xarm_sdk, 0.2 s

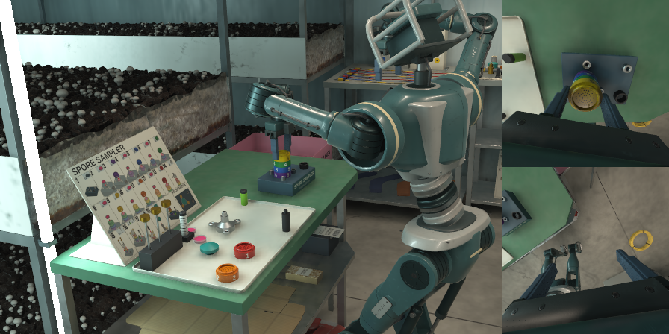R 353 -325 1207, 0 0 -100, 0 -100 0, 110. L 511 62 989, 1 0 -100, 10 -100 0, 57. Base. Camera -866 1485 1653, 69 -64 -34, -69 -72 -6
right.set_servo_cartesian([353.4, -325.3, 1207.0, -179.9, 0.0, 0.1])
right.set_gripper_position(850)
left.set_servo_cartesian([510.6, 62.1, 988.5, 179.9, -0.4, 5.7])
left.set_gripper_position(438)
base.move(0.0, 0.0, 0.0)

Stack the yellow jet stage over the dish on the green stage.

right.set_servo_cartesian([353.7, -325.3, 1207.0, -179.9, 0.1, 0.1])
left.set_gripper_position(554)
base.move(-0.1, 0.2, 0.0)
